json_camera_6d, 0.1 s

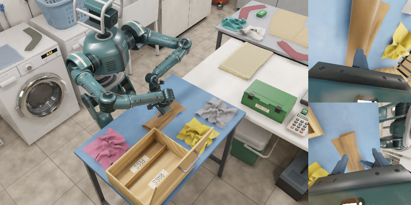R 4 45 1544, -32 38 87, -66 -74 8, 73. L 45 33 1668, 28 82 50, 69 19 -70, 0. Base. Camera 2084, -4 -70 -72
{"right": {"position": [0.004, 0.045, 1.544], "rotation": [-0.678, 0.548, -0.490, -0.663, -0.744, 0.084], "gripper": 0.073}, "left": {"position": [0.045, 0.033, 1.668], "rotation": [0.666, -0.543, 0.512, 0.691, 0.190, -0.697], "gripper": 0.000}, "base": [0.000, 0.000, 0.000]}

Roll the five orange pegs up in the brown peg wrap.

{"right": {"position": [0.003, 0.046, 1.545], "rotation": [-0.678, 0.548, -0.490, -0.666, -0.740, 0.093], "gripper": 0.081}, "left": {"position": [0.046, 0.032, 1.669], "rotation": [0.666, -0.542, 0.513, 0.693, 0.195, -0.694], "gripper": 0.008}, "base": [0.000, 0.000, 0.000]}
